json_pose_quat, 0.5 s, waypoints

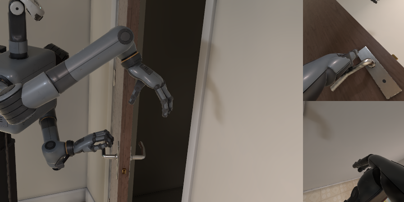R 599 -128 1373, 0 0 -100, 100 0 0, 96, tips 17 -13 122, 29 106 124, 6 107 125, -18 107 121. L 358 127 1001, 82 37 -44, -39 -22 -89, 0, tips 67 -95 80, 27 -81 105, 6 -85 111, -16 -78 105. Camera 1020 -1391 2004, -28 86 -42, 94 34 7
{"right": {"position": [0.599, -0.128, 1.373], "rotation": [0.000, -0.707, -0.707, 0.000], "gripper": 0.096, "thumb": [0.017, -0.013, 0.122], "index": [0.029, 0.106, 0.124], "middle": [0.006, 0.107, 0.125], "ring": [-0.018, 0.107, 0.121]}, "left": {"position": [0.358, 0.127, 1.001], "rotation": [0.437, -0.723, 0.447, -0.294], "gripper": 0.000, "thumb": [0.067, -0.095, 0.080], "index": [0.027, -0.081, 0.105], "middle": [0.006, -0.085, 0.111], "ring": [-0.016, -0.078, 0.105]}}

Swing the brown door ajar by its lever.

{"right": {"position": [0.600, -0.128, 1.373]}, "left": {"position": [0.298, 0.096, 1.064], "rotation": [0.438, -0.722, 0.448, -0.292], "thumb": [0.066, -0.095, 0.080], "ring": [-0.016, -0.079, 0.106]}}
